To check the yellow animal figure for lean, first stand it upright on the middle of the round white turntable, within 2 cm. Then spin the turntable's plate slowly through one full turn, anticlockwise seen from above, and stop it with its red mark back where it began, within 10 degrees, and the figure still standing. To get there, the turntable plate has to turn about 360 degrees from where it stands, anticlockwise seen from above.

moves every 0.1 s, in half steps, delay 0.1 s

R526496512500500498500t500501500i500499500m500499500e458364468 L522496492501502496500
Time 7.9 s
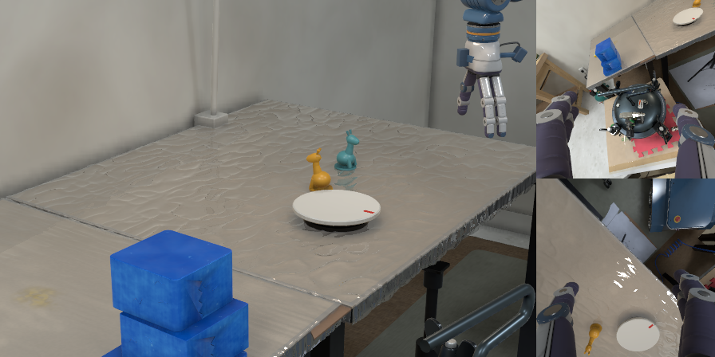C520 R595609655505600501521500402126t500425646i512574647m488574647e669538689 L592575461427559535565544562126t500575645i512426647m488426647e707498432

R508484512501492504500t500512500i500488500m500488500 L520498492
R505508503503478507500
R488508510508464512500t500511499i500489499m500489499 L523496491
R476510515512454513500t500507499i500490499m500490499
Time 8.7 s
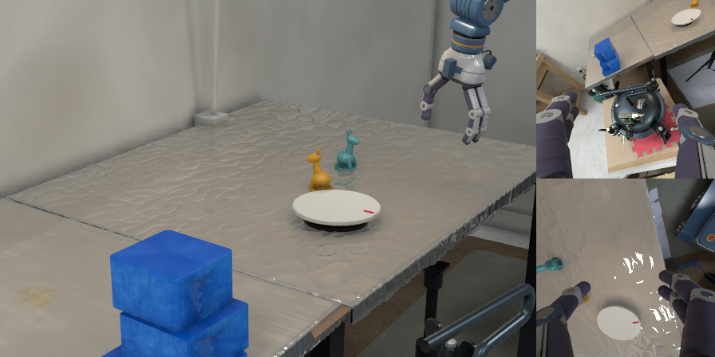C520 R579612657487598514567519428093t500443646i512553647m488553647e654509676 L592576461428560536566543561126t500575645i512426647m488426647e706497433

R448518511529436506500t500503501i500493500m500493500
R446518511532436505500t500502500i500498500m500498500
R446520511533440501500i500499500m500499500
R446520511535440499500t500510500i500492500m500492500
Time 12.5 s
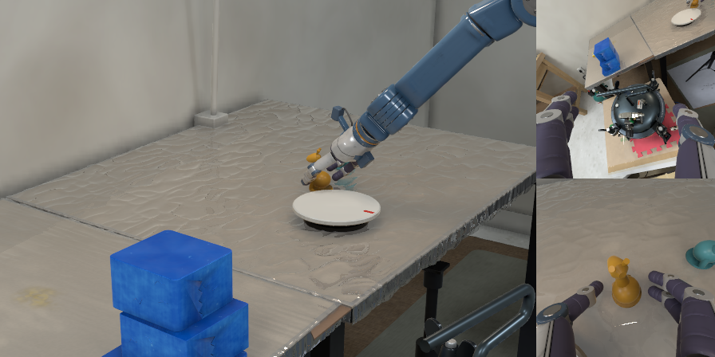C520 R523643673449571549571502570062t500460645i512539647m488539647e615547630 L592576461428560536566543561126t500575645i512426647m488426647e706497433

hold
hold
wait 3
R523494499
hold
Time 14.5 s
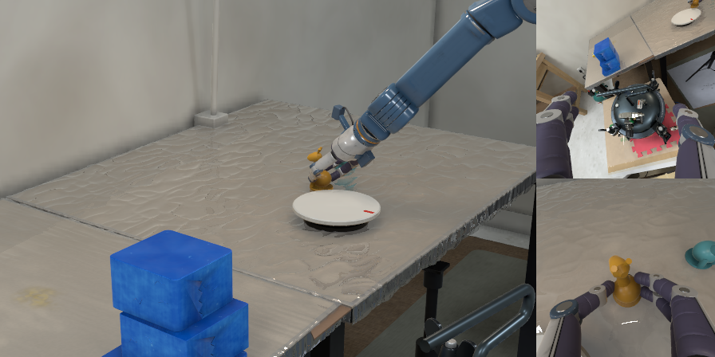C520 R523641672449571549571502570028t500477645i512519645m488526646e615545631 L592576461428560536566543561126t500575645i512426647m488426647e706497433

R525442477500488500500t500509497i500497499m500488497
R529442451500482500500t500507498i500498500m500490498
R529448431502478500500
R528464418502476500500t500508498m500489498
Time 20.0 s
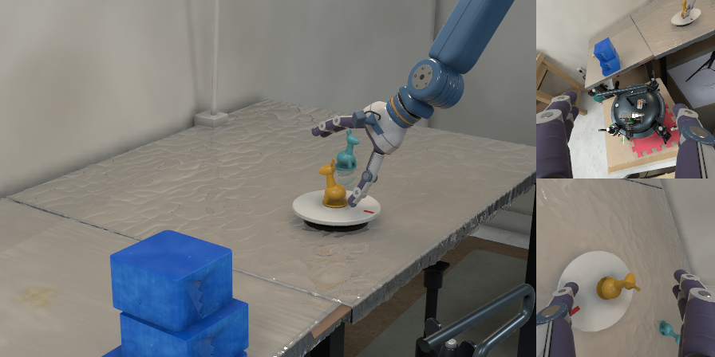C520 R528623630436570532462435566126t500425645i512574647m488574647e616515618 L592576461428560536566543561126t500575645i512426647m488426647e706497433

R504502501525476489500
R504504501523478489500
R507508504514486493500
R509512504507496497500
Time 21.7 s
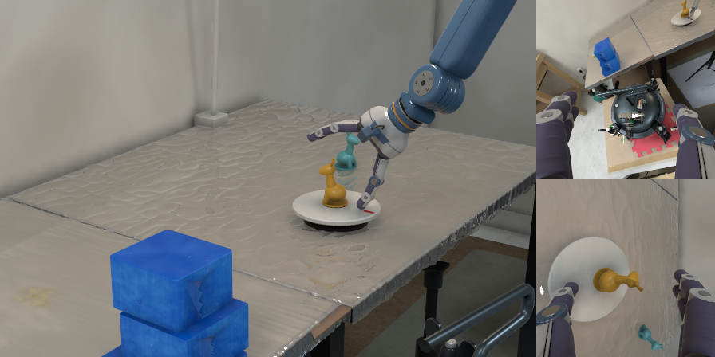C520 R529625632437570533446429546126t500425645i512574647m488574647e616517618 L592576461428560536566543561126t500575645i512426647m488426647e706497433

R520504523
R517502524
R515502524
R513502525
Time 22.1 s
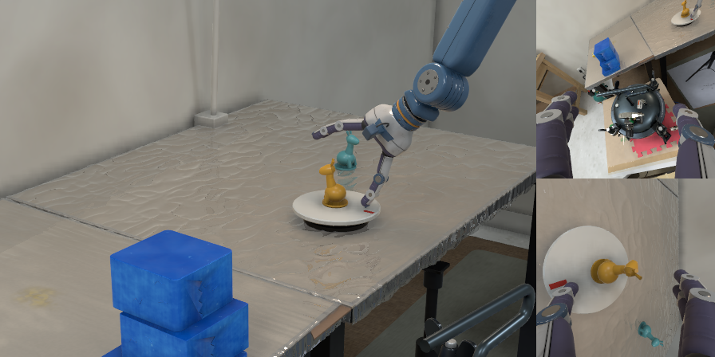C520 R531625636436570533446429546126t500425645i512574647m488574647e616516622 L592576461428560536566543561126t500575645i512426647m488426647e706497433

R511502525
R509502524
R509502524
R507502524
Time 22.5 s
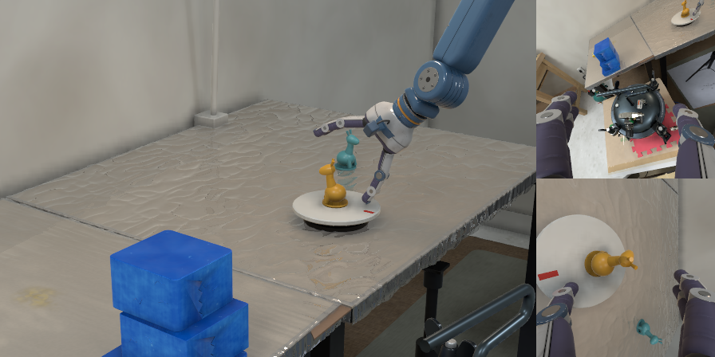C520 R532625640437570533446429546126t500425645i512574647m488574647e617516626 L592576461428560536566543561126t500575645i512426647m488426647e706497433

R507502526
R505502526
R503502523
R503502523
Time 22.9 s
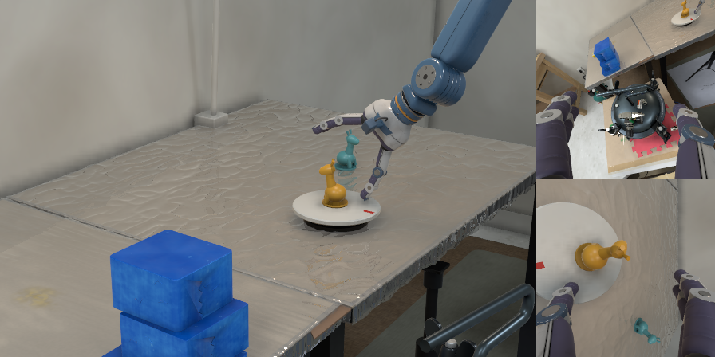C520 R531625644437570533446429546126t500425645i512574647m488574647e617517629 L592576461428560536566543561126t500575645i512426647m488426647e706497433

R501502523
R499502522
R498502520
R498502520
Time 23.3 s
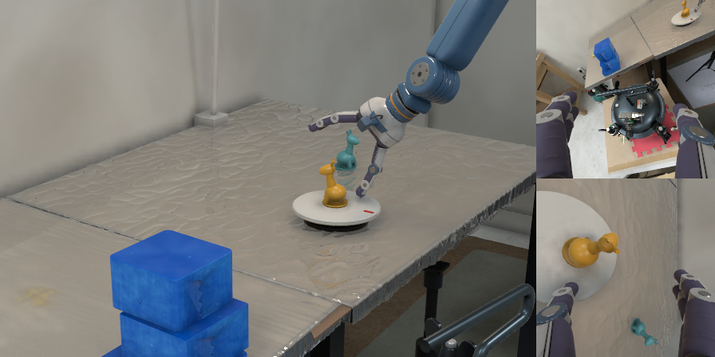C520 R530625648437570533446429546126t500425645i512574647m488574647e618518631 L592576461428560536566543561126t500575645i512426647m488426647e706497433

R498502520
R498502518
R497500516
R497502514
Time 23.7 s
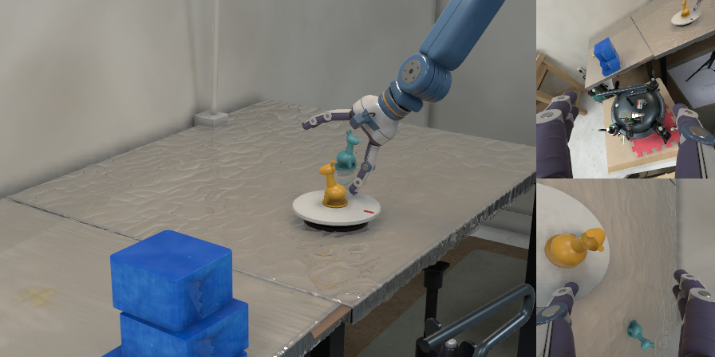C520 R527625651437570533446429546126t500425645i512574647m488574647e617520632 L592576461428560536566543561126t500575645i512426647m488426647e706497433

R497502514
R497502512
R498502510
R498502508
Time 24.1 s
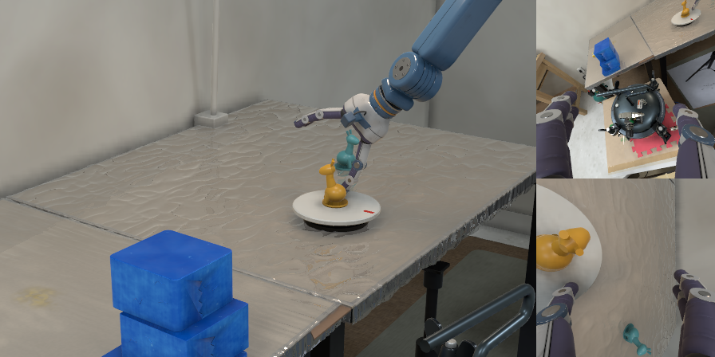C520 R523625654437570533446430546126t500425645i512574647m488574647e617522632 L592576461428560536566543561126t500575645i512426647m488426647e706497433

R498502508
R499500504500500498500
R500500502
R500500500
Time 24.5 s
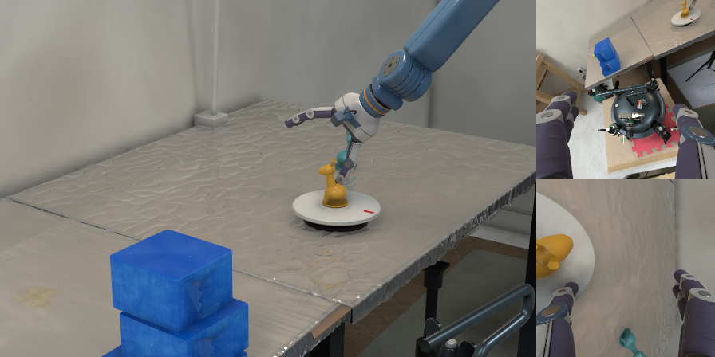C520 R519625655437571533445430546126t500425645i512574647m488574647e616525631 L592576461428560536566543561126t500575645i512426647m488426647e706497433

R502500498
R505500497
R503498495
R504498493
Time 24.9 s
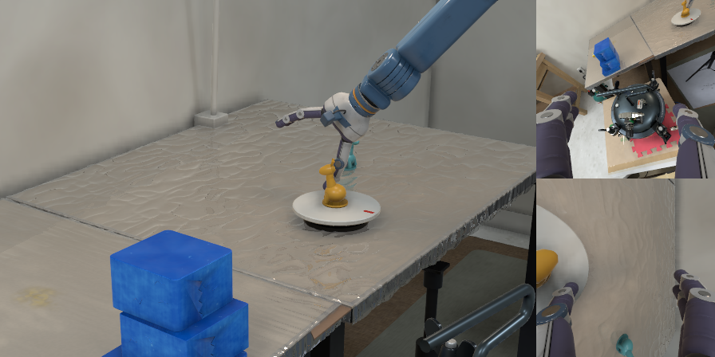C520 R514625654438571533445430546126t500425645i512574647m488574647e615529629 L592576461428560536566543561126t500575645i512426647m488426647e706497433

R506498491
R506498489
R509498488
R509496488
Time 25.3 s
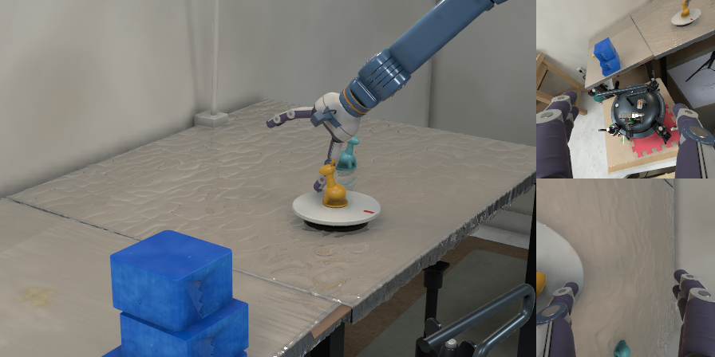C520 R510625652438571533445430546126t500425645i512574647m488574647e614533626 L592576461428560536566543561126t500575645i512426647m488426647e706497433

R509496486
R510496484
R510496484
R514496485
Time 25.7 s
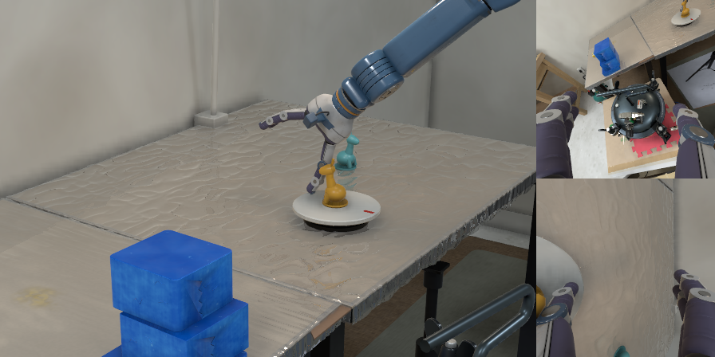C520 R507624649438571533445430546126t500425645i512574647m488574647e613536624 L592576461428560536566543561126t500575645i512426647m488426647e706497433

R514496483
R514494483
R516496481
R518494481
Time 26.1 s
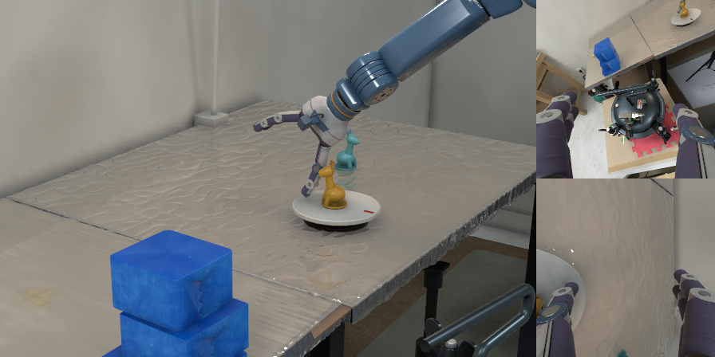C520 R504625646438571533445431546126t500425645i512574647m488574647e613539621 L592576461428560536566543561126t500575645i512426647m488426647e706497433

R520494482
R522494482
R522494482
R524494483
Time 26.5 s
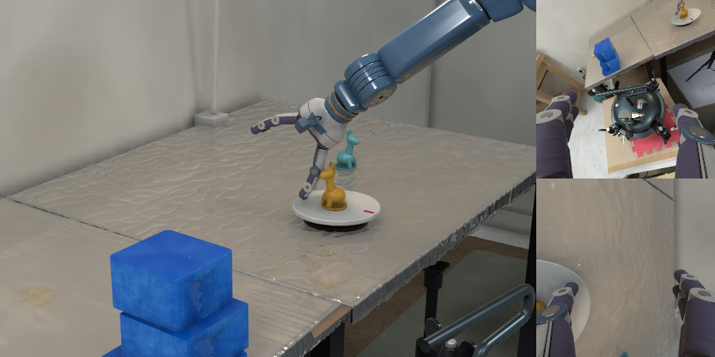C520 R503625642438571533445431546126t500425645i512574647m488574647e613540619 L592576461428560536566543561126t500575645i512426647m488426647e706497433

R527496481
R527496481
R529496482
R530494484
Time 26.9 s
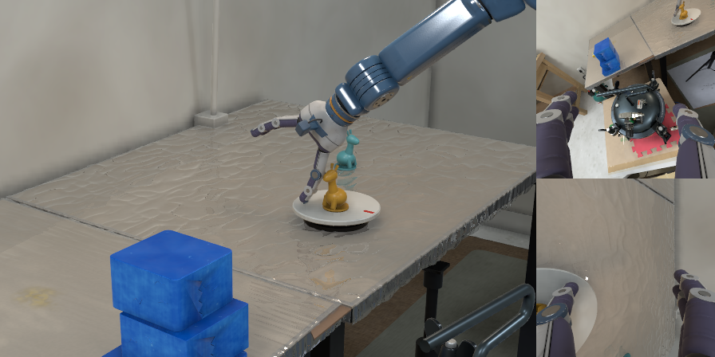C520 R503625637438571533445430546126t500425645i512574647m488574647e612539616 L592576461428560536566543561126t500575645i512426647m488426647e706497433

R530496486
R532496484
R532496484
R532496486
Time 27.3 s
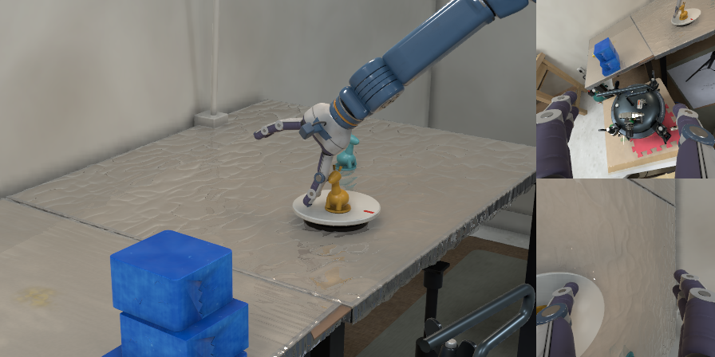C520 R505624633438571533445430546126t500425645i512574647m488574647e612536614 L592576461428560536566543561126t500575645i512426647m488426647e706497433

R535498489
R535498489
R535500491502502502500
R537500492
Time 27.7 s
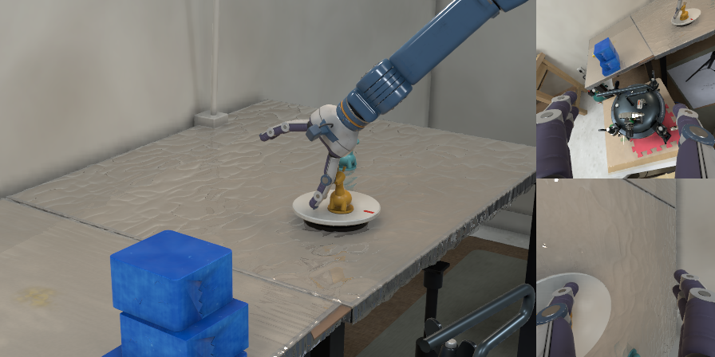C520 R508624630438571533445430546126t500425645i512574647m488574647e613533613 L592576461428560536566543561126t500575645i512426647m488426647e706497433

R534498493
R531498497
R529500500
R524500503
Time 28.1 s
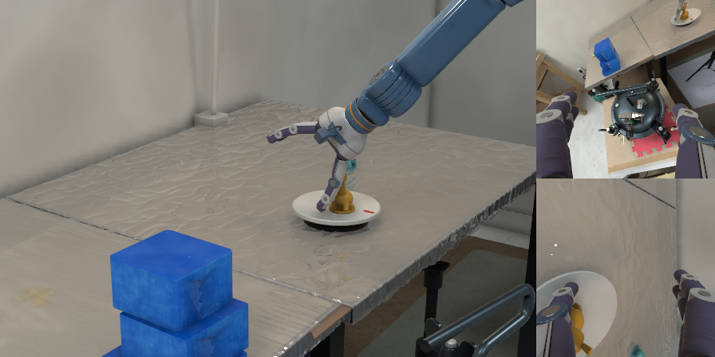C520 R511624627437570533446430546126t500425645i512574647m488574647e613529612 L592576461428560536566543561126t500575645i512426647m488426647e706497433

R522500503
hold
hold
hold
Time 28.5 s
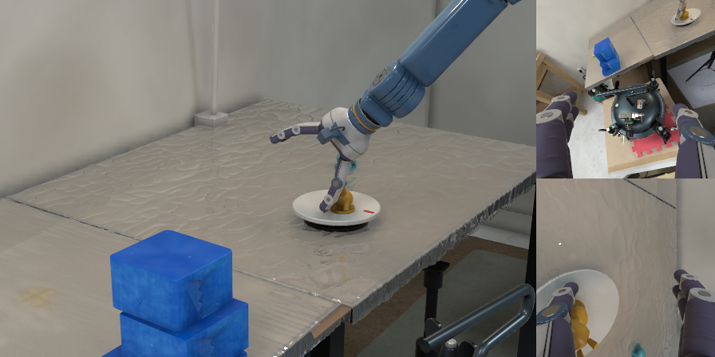C520 R512624627437570533446430546126t500425645i512574647m488574647e613528611 L592576461428560536566543561126t500575645i512426647m488426647e706497433

hold
hold
hold
R519500506
hold
R518500504
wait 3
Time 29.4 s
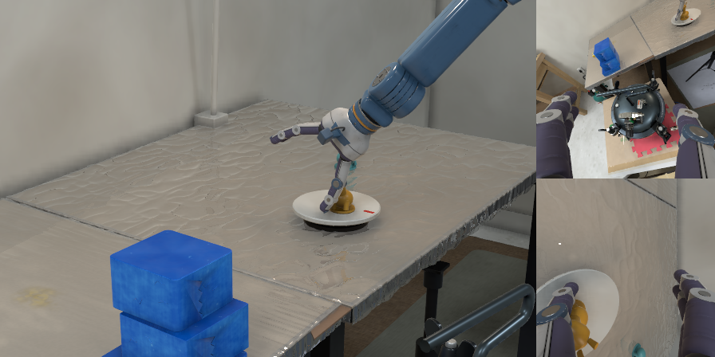C520 R512625627437570533446430546126t500425645i512574647m488574647e613529611 L592576461428560536566543561126t500575645i512426647m488426647e706497433

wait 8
R520488504
R520474502
R523460499
R529448490
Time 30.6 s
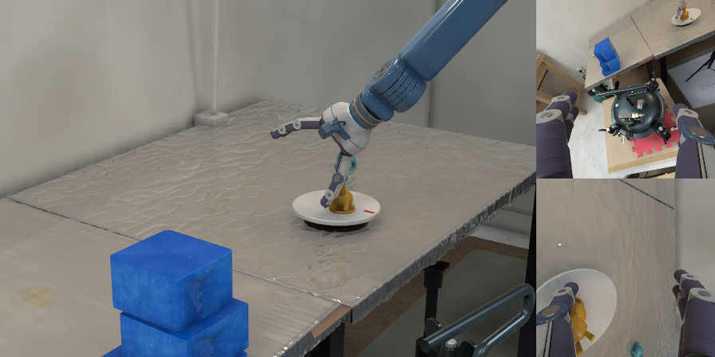C520 R513621627437570533446430546126t500425645i512574647m488574647e613526612 L592576461428560536566543561126t500575645i512426647m488426647e706497433

R536442477
R542446468
R544458465
R542470466
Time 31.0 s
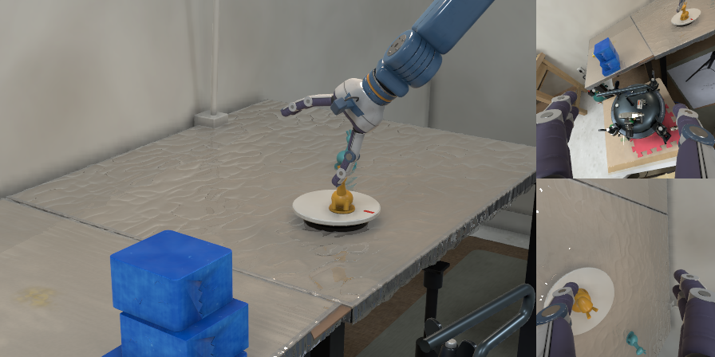C520 R518609620437570533446430546126t500425645i512574647m488574647e616513610 L592576461428560536566543561126t500575645i512426647m488426647e706497433

R537480471
R529488478500500502500
R521496488
hold
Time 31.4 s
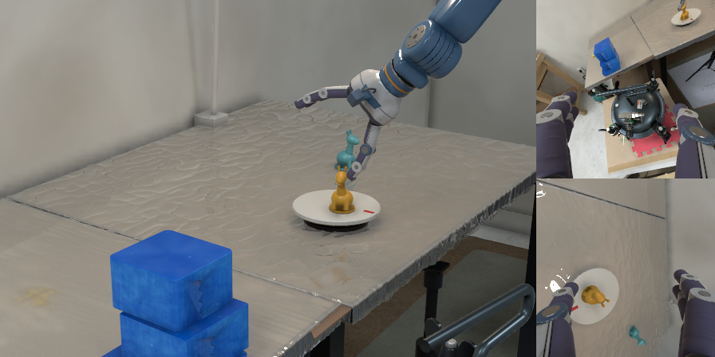C520 R523605614436570533446429546126t500425645i512574647m488574647e620505605 L592576461428560536566543561126t500575645i512426647m488426647e706497433

hold
hold
hold
R520508512489508506500t500505500i500494500m500494500
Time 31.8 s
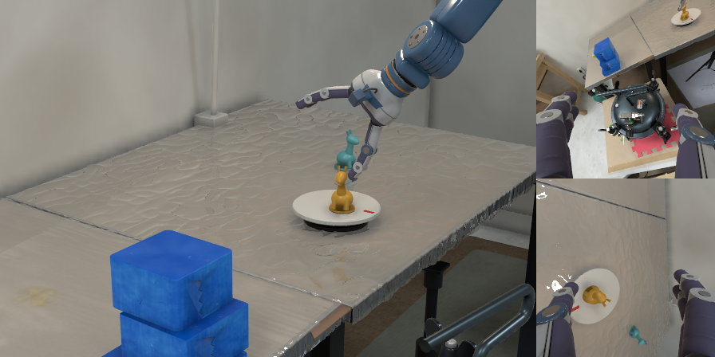C520 R523605613436570533446429546126t500425645i512574647m488574647e620505605 L592576461428560536566543561126t500575645i512426647m488426647e706497433

R527512518477516511500t500513500i500488500m500488500
R530516523470520514500i500488500m500489500
R529520525471520512500t500511500i500489500m500490500
R527522524471520512500t500507500i500489500m500489500
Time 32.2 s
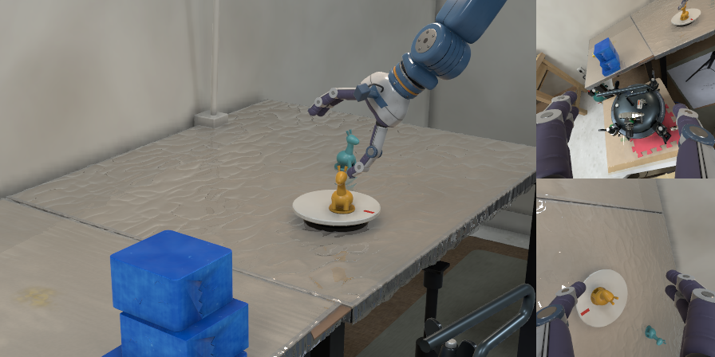C520 R526607616435570528458435563109t500437645i512562647m488563647e620504609 L592576461428560536566543561126t500575645i512426647m488426647e706497433

R526522522469520512500t500506500i500489500m500489500
R524522520469520512500t500505500i500489500m500489500
R524524520469520512500t500506500i500489500m500489500
R522526519469520510500t500507500i500489500m500489500
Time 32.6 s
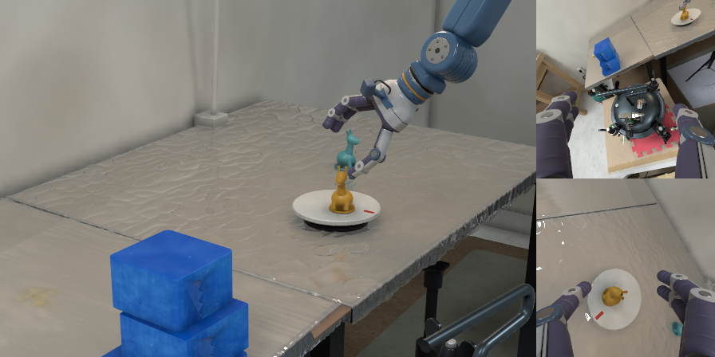C520 R530611619432570521473449582089t500444646i512549647m488551647e620504616 L592576461428560536566543561126t500575645i512426647m488426647e706497433

R519526518467520509500t500508500i500496500m500490500
R517526516468518507500t500509500i500495500m500496500
R515528516470518508500t500509500m500496500
R513528515470520508500t500499500i500499500m500499500
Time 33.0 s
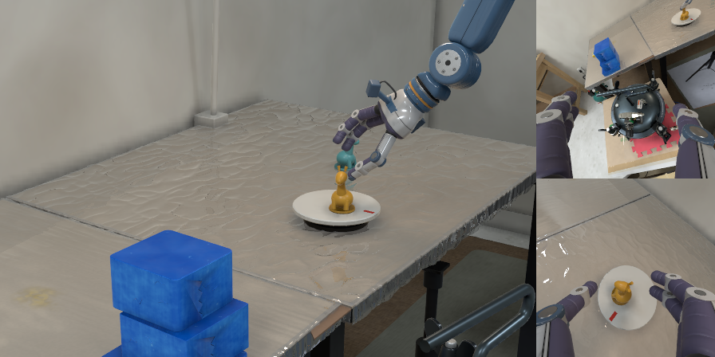C520 R532616622430570513488470595071t500453646i512542647m488541647e620506622 L592576461428560536566543561126t500575645i512426647m488426647e706497433

R513528515468520507500t500503500i500494499m500493499
R511528515468518505500t500504500i500498500m500499500
R509534514469518503500t500509499i500494499m500495499
R505542515479512502500t500503500i500501500m500502500
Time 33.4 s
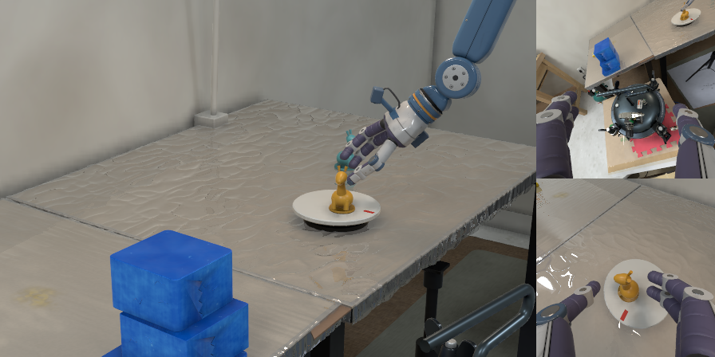C520 R534622624428569507503493600063t500457646i512538647m488537647e619510628 L592576461428560536566543561126t500575645i512426647m488426647e706497433

R501554516t500501500
R495552513500502502500
R490544510
R490530506500500500500
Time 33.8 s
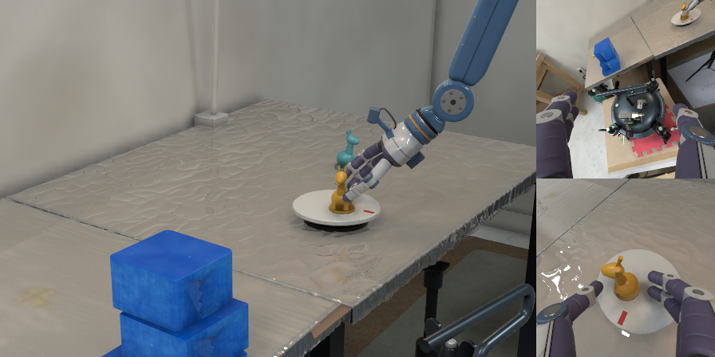C520 R533633627428569505507500600062t500460646i512538646m488538647e616519628 L592576461428560536566543561126t500575645i512426647m488426647e706497433

R493518505
R497508503
R502502502
hold
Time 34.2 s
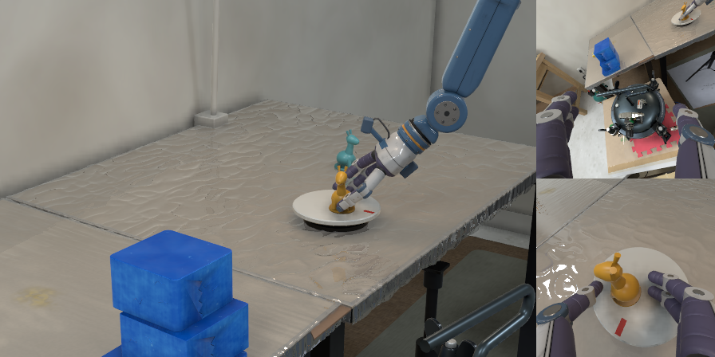C520 R531637627428569505507500600062t500460646i512539646m488539647e615525626 L592576461428560536566543561126t500575645i512426647m488426647e706497433

hold
Rt500506500i500494500m500494500
Rt500512500i500488500m500488500
Rt500512500i500488500m500488500
Rt500512500i500488500m500488500
Rt500506500i500496500m500496500
